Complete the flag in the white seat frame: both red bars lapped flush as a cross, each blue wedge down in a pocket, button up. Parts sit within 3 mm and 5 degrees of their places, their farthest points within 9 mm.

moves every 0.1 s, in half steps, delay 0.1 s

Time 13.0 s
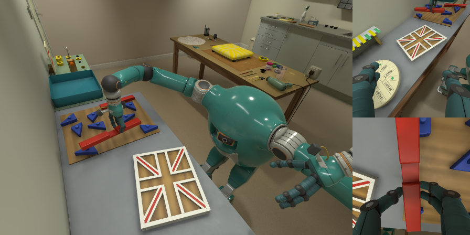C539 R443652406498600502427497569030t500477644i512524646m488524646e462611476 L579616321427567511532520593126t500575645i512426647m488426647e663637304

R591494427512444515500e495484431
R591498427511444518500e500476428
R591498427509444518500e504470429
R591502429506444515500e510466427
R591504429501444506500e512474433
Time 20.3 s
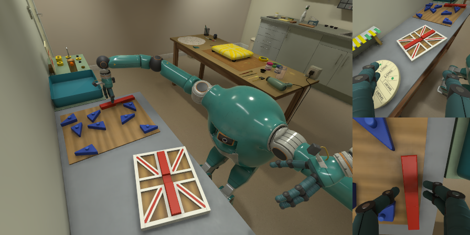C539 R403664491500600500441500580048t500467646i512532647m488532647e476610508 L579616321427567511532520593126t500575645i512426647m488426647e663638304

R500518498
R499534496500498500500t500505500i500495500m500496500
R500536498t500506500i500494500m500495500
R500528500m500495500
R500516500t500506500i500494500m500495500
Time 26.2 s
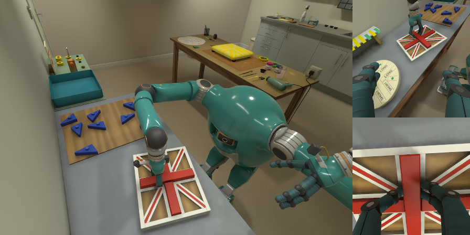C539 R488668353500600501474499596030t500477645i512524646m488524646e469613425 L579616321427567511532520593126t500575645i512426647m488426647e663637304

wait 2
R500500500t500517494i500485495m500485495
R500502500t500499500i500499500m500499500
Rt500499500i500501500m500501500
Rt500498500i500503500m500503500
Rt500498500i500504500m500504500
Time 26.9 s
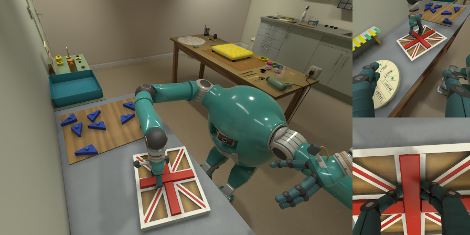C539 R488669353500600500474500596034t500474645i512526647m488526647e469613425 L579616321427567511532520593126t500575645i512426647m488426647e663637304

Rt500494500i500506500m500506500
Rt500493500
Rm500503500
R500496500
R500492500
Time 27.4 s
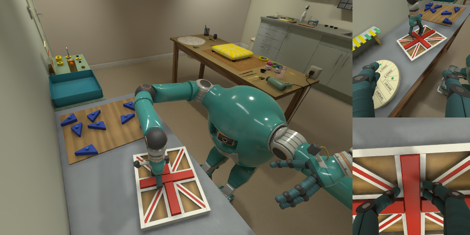C539 R488669353500600500474500596047t500467645i512532647m488532647e469613425 L579616321427567511532520593126t500575645i512426647m488426647e663637304

R497478505
R493464512t500502500i500497500m500498500
R481450538491502504500t500510500i500489500m500489500
R466442569478504512500t500511500i500488500m500488500
R458452585465510517500t500503500i500498500m500499500
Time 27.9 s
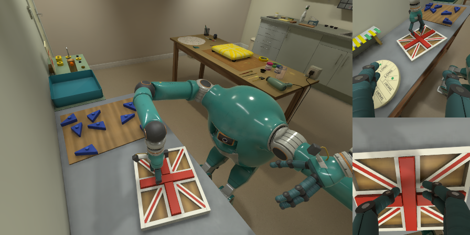C539 R485660358497600495475504597038t500472645i512527647m488527647e465607437 L579616320427567511532520593126t500575645i512426647m488426647e663638304

R458472585455514520500t500511497i500491498m500491498
R460486585450518521500t500504500i500497500m500497500
R460490587449520519500t500512496i500490497m500489497
R458494593460522512500t500498502i500500501m500500501e526500667
R450498604472524503500t500506499i500495499m500495499
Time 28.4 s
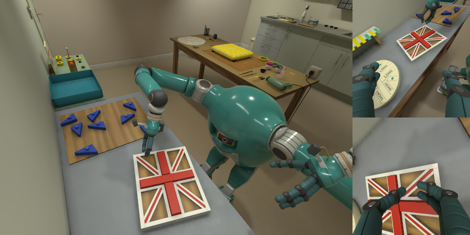C539 R473653381476587456485541590016t500484643i512517645m488517645e464607481 L579616321427567511532520593126t500575645i512426647m488426647e663638305

R445500607484526496500t500495502i500503501m500503501
R441500610492526492500t500497501i500502501m500502501
R440500612496528491500
R440500612496528491500
R443500608500526485500m500501500
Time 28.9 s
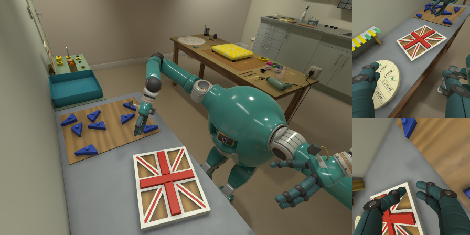C539 R458653410469582453510552585022t500480645i512519647m488519647e483604515 L579616321427567511532520593126t500575645i512426647m488426647e663638304

R444500603509526479500
R446500594524526471500
R451502583534522464500
R453506576540518463500
R455512575544516464500
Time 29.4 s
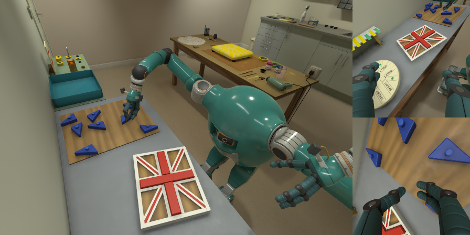C539 R444653436482595475540530587022t500480645i512519647m488519646e486604517 L579616321427567511532520593126t500575645i512426647m488426647e663637304

R459518573538512470500
R460526568526508481500
R472530551516504490500
R486528526
R494518510
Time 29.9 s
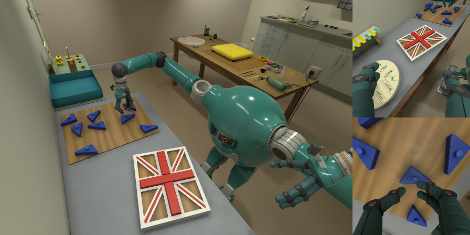C539 R434659454501600500550500587022t500480645i512519647m488519646e480606512 L579616321427567511532520593126t500575645i512426647m488426647e663637304

hold
hold
hold
hold
R500518502
R500536502t500504500i500496500m500496500
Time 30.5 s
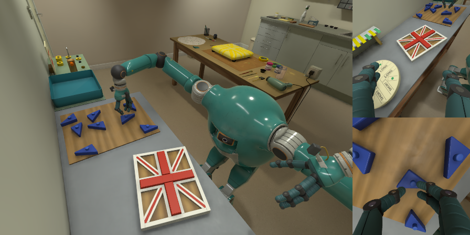C539 R434662455500600500550500587022t500480645i512519647m488519646e481606513 L579616321427567511532520593126t500575645i512426647m488426647e663637304

R500538502498500500500i500495500m500495500
R500528500t500504500i500495500
R500516500t500504500i500495500m500495500
Rt500504500i500495500m500495500
Rt500504500
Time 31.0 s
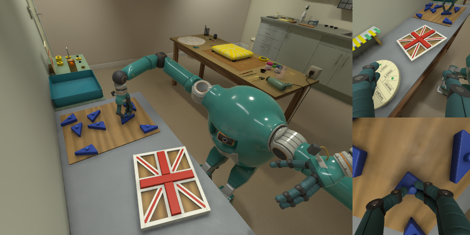C539 R434668455500600499550501587010t500485645i512513647m488513647e481607513 L579616321427567511532520593126t500575645i512426647m488426647e663637304

R500502500t500502499i500498499m500498499
Rt500508496i500494497m500494497
Rt500514493i500489495m500490495
Rt500514493m500489495
Rt500514494i500489496m500489496
R500496500i500490496m500489496
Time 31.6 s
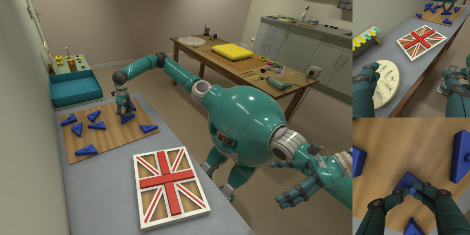C539 R434668455500600499550500587005t500488644i512510646m488511645e481607513 L579616321427567511532520593126t500575645i512426647m488426647e663637304

R500492500
R501480498
R505462495
R515442478495498503500
R533426450486496510500
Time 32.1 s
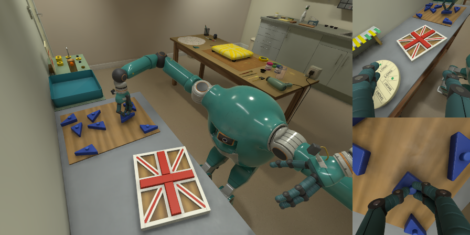C539 R435662454500600499550501587005t500488644i512509646m488511646e481606513 L579616321427567511532520593126t500575645i512426647m488426647e663637304

R545430435475492517500
R548450428463488524500
R548470428456482528500
R548482428455478532500
R550490421463474532500e533496525
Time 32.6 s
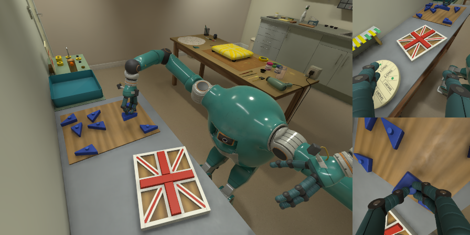C539 R446648435482593468536536586005t500488644i512509646m488511646e492601521 L579616321427567511532520593126t500575645i512426647m488426647e663637304

R557496407479468530500
R560500396492462525500
R564502395501462520500
R566500394506462517500
R566500394508462516500e413522394
